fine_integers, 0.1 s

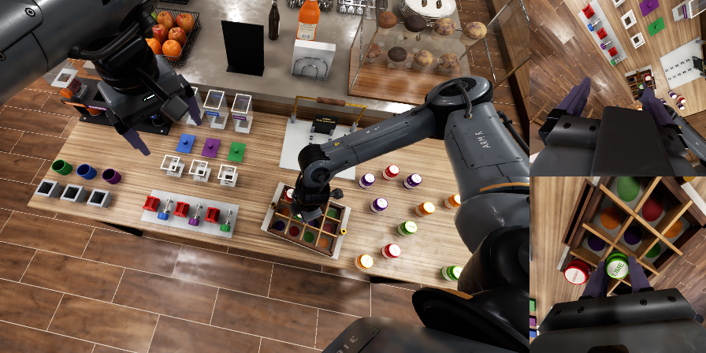R 303 -259 833, 0 0 -100, -97 24 0, 38. L 508 -50 1244, 0 0 -100, 0 -100 0, 94. Base. Camera 207 -36 1605, 32 -24 -91, -60 -80 0
30321,-25861,83268,19397,-24673,28,3844,50788,-4951,124386,31414,-4,-8,9400,0,0,0

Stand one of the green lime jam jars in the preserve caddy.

30318,-25864,83268,19417,-24704,15,5094,50813,-4945,124372,31415,-5,-7,9400,2,6,-3
